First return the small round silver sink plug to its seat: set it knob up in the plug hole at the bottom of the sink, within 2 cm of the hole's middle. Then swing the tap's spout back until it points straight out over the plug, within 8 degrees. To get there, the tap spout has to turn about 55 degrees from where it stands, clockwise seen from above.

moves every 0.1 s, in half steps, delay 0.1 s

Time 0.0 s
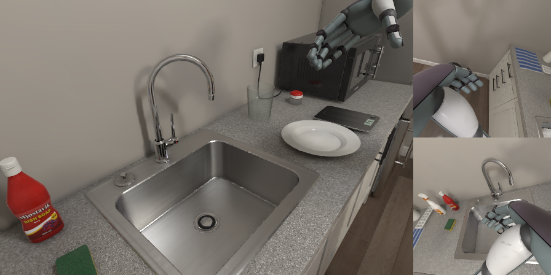C529 R564521363450556434436527572114t515476637i521609641m504609641r487610636l472611618e695502352 L613511230444561556544464582114t515524637i521391641m504391641r487390636l472389618e737491260

hold
Rm500498500
Ri498500500m500476498r500488501l500497502
Ri496500500m501444479r501451491l498472508
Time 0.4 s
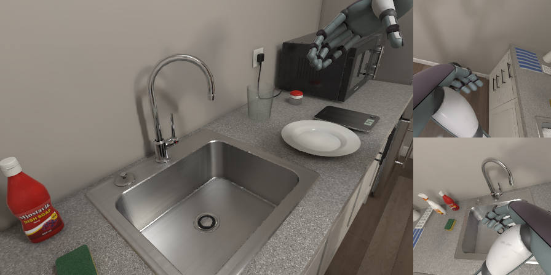C529 R564521363450556434436527572114t515476637i521609641m504609641r487610636l472611618e695502352 L613511230444561556544464582114t515524637i521391641m504391641r487390636l472389618e737491260

Ri495500500m502436453r502430464l501433494
Ri496500500m502459448r503444439l505427459
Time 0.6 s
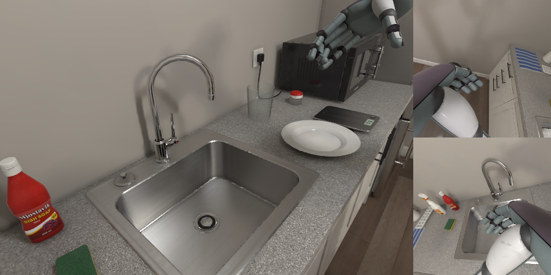C529 R564521363450556434436527572103t515476637i519609641m504577635r488587636l471601623e695502352 L613511230444561556544464582114t515524637i521391641m504391641r487390636l472389618e737491260

Rm502485466r502475454l506460441
Rl504491459
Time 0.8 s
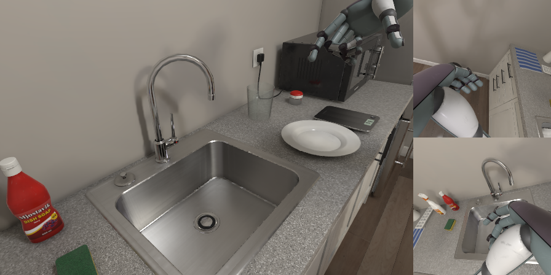C529 R564521363450556434436527572083t515475637i516609641m506538594r490536596l474539607e695502352 L613511230444561556544464582114t515524637i521391641m504391641r487390636l472389618e737491260

Rm500499495r501499492l502502483
Rt500501500i500499500r500501493l501501494
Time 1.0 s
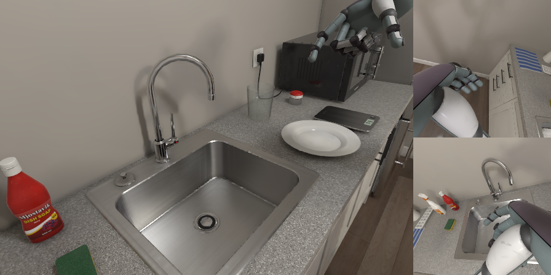C529 R564521363450556434436527572082t515475637i515609641m507535582r491531577l477531569e695502352 L613511230444561556544464582114t515524637i521391641m504391641r487390636l472389618e737491260

R494502501502498500500t500511502i500488500m500500499
R482508502506496501500t500514502i500488500
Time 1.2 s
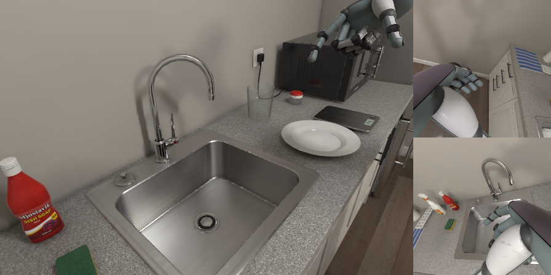C529 R564521363450556434436527572082t515475637i515609641m506535580r491531572l478531564e695502352 L613511230444561556544464582114t515524637i521391641m504391641r487390636l472389618e737491260

R464514506515492501500t500515502i500489500
R447522510520488499500i500488500
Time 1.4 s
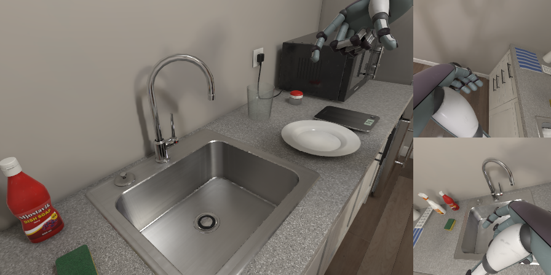C529 R563521363451557434435526571068t515484639i515599641m507535580r491532570l478532563e694501353 L613511230444561556544464582114t515524637i521391641m504391641r487390636l472389618e737491260

R429532512529482500500i500488500
R415538513533480501500t500500497i500488500
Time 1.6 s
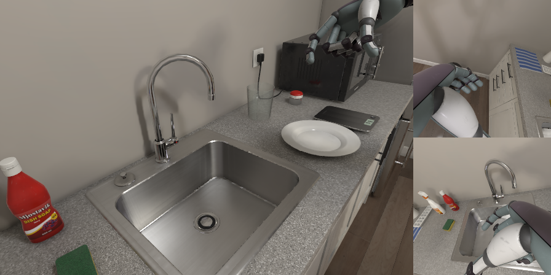C529 R559523364453561436433522571056t515492642i515592641m507535580r491532570l478532563e690499355 L613511230444561556544464582114t515524637i521391641m504391641r487390636l472389618e737491260

R405542515537478500500t500504498i500488500
R403544514539478499500t500510499i500488500
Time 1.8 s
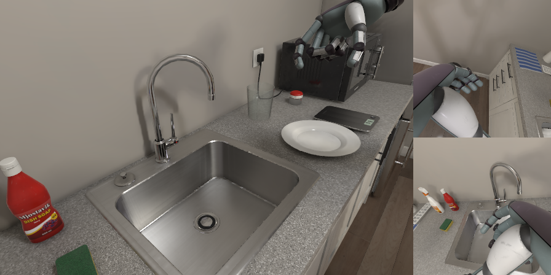C529 R552526365457567439428516568051t515494640i515584641m507535580r491532570l478532563e684496358 L613511230444561556544464582114t515524637i521391641m504391641r487390636l472389618e737491260

R401544514539476501500t500511500i500495500
R403544514539476501500t500511500i500496500
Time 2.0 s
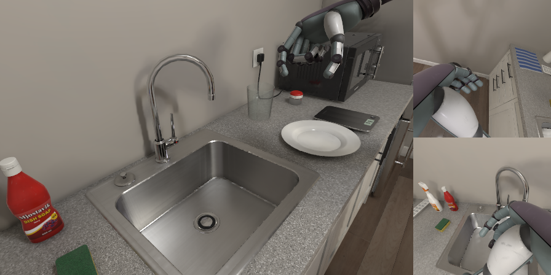C529 R544531367462574445424509564042t515499640i515576641m507535580r491532570l478532563e675492360 L613511230444561556544464582114t515524637i521391641m504391641r487390636l472389618e737491260

R403544514539476501500t500509500
R403544514539478501500t500499500i500495499
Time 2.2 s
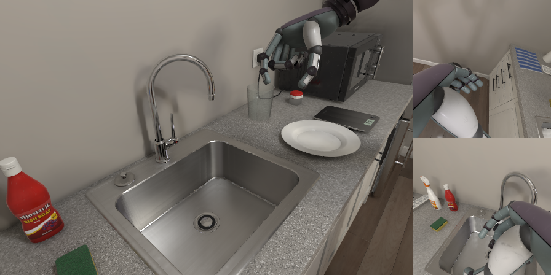C529 R535535368465580451419501559034t515506640i515574641m507535580r491532570l478532563e667490362 L613511230444561556544464582114t515524637i521391641m504391641r487390636l472389618e737491260

R403546514537478502500t500511499i501482495m500500497r500501498l500500497
R403548516537478502500t500501500i500501500m500499500r501500500l500500499
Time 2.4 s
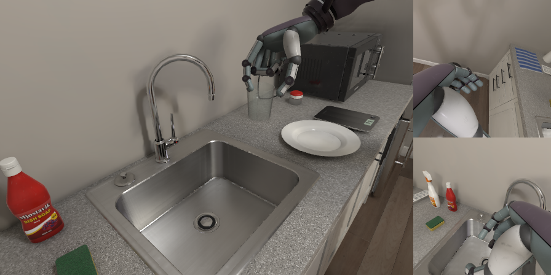C529 R527539370469585458415495553029t515509640i515571640m507535580r491532570l478532563e658488364 L613511230444561556544464582114t515524637i521391641m504391641r487390636l472389618e737491260

R405550515539478501500t500501500i500507502m500500501r500500501l500500501
R405550515539478501500t500498500
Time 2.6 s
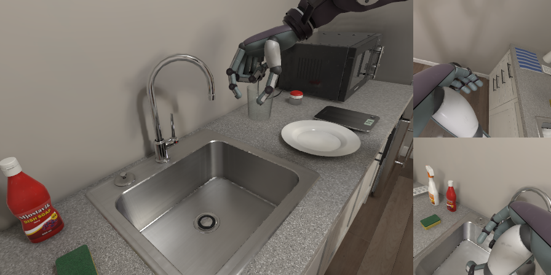C529 R519543372472590466412489546019t515515639i515562638m507535578r491533569l478532561e649487365 L613511230444561556544464582114t515524637i521391641m504391641r487390636l472389618e737491260

R405550515539476501500
R405552517539476501500
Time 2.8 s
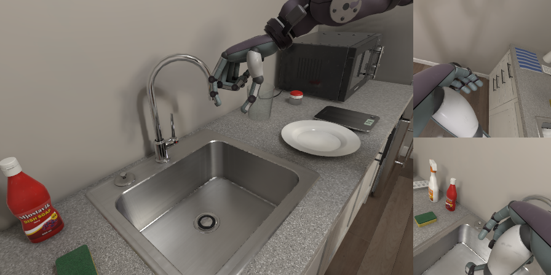C529 R510548374474593475409484538026t515512640i515571641m507535580r491532570l478532563e640488365 L613511230444561556544464582114t515524637i521391641m504391641r487390636l472389618e737491260

R405554517539476501500
R406556519539478501500
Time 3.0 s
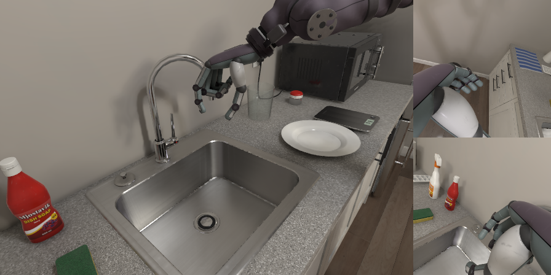C529 R502553375475596484406481529026t515513639i515572641m507535580r491532570l478532563e631489366 L612511230444561556544464582114t515524637i521391641m504391641r487390636l472389618e737491260

R406558519537478502500
R406560521537478502500
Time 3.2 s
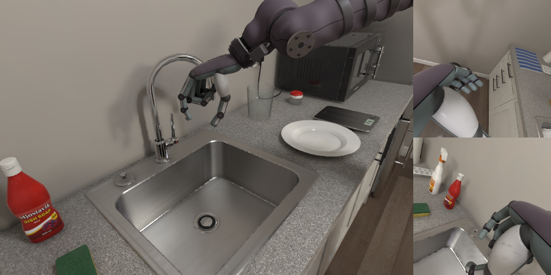C529 R494558377476597494404478520026t515513639i515572641m507535580r491532570l478532563e622491366 L612511230444561556544464582114t515524637i521391641m504391641r487390636l472389618e737491260

R406560521537476502500
R406560521539476501500
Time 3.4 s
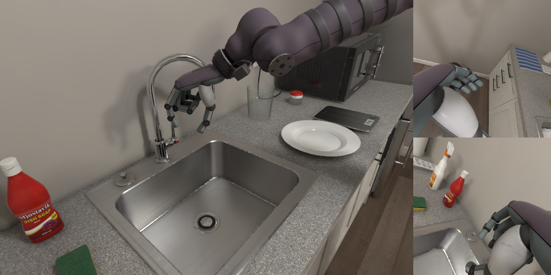C529 R485563380477597503403476511026t515513639i515572641m507535580r491532570l478532563e614494367 L612511230444561556544464582114t515524637i521391641m504391641r487390636l472389618e737491260

R407560523539476501500
R407562523537476502500
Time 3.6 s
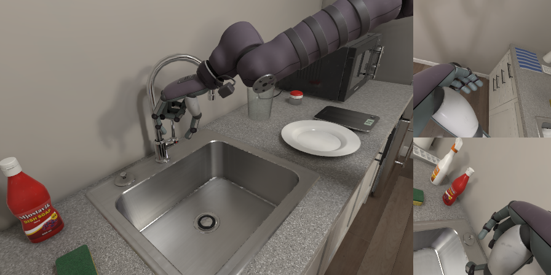C529 R477569382476596512403476501026t515513639i515572641m507535580r491532570l478532563e605498369 L612511230444561556544464582114t515524637i521391641m504391641r487390636l472389618e737491260

R409562525537478502500
R411562524537478502500
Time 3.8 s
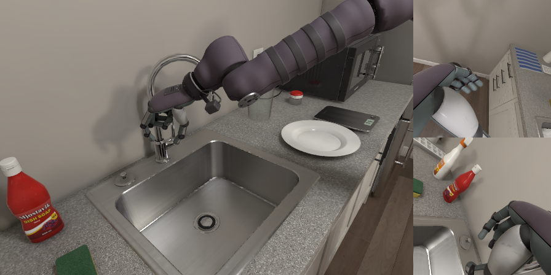C529 R469574384475594522403477491026t515513639i515572641m507535580r491532570l478532563e597502370 L612511230444561556544464582114t515524637i521391641m504391641r487390636l472389618e737491260

R413562524535478502500
R416562525535478502500
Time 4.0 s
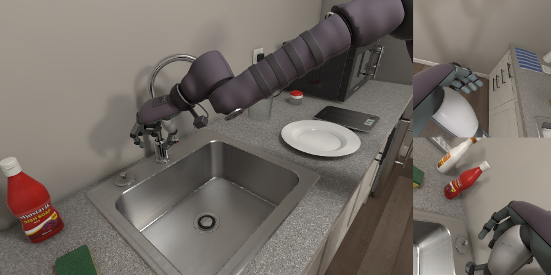C529 R461580387474592530404478482026t515513639i515572641m507535580r491532570l478532563e590508370 L612511230444561556544464582114t515524637i521391641m504391641r487390636l472389618e737491260

R416562527535478502500
R418562527535480502500
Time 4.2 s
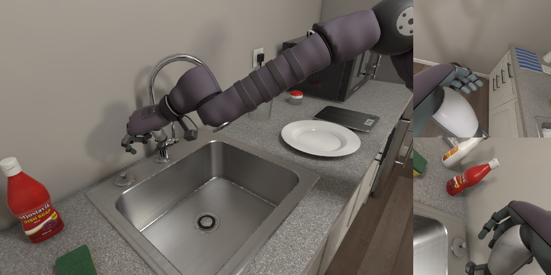C529 R453586389471588538405480474026t515513639i515572641m507535580r491532570l478532563e582515369 L612511230444561556544464582114t515524637i521391641m504391641r487390636l472389618e737491260

R422558526531482503500
R430552524529482502500
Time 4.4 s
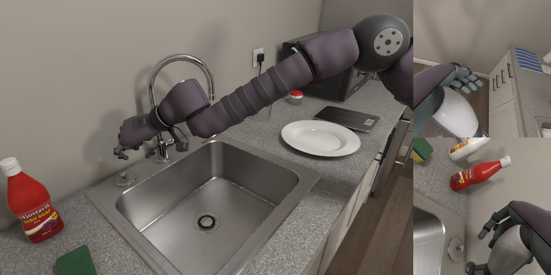C529 R446592392469584545407484466026t515513639i515572641m507535580r491532570l478532563e576522369 L612511230444561556544464582114t515524637i521391641m504391641r487390636l472389618e737491260

R443540521523486503500
R461528517517490502500 L504498501
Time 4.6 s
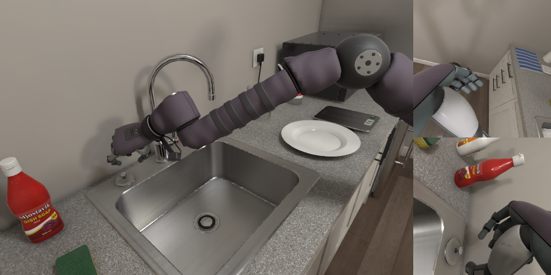C529 R439597394466580550409487460026t515513639i515572641m507535580r491532570l478532563e571530369 L612511230444561556544464582114t515524637i521391641m504391641r487390636l472389618e737491260

R476514512511494502500
hold
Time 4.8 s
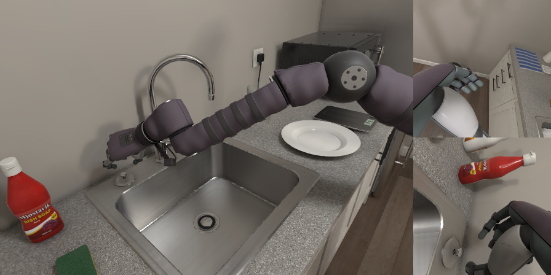C529 R435600396464576553411489456026t515513639i515572641m507535580r491532570l478532563e567536370 L612511230444561556544464582114t515524637i521391641m504391641r487390636l472389618e737491260

hold
hold
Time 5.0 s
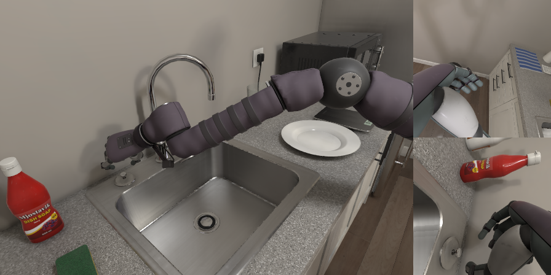C529 R433601396463575555411490455026t515513639i515572641m507535580r491532570l478532563e566538370 L612511230444561556544464582114t515524637i521391641m504391641r487390636l472389618e738491260

hold
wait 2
R506496499
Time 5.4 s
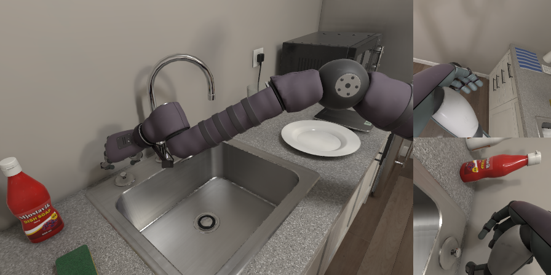C529 R433601396463575555412490454026t515513639i515572641m507535580r491532570l478532563e566539370 L612511230444561556544464582114t515524637i521391641m504391641r487390636l472389618e737491260

R506494499
hold
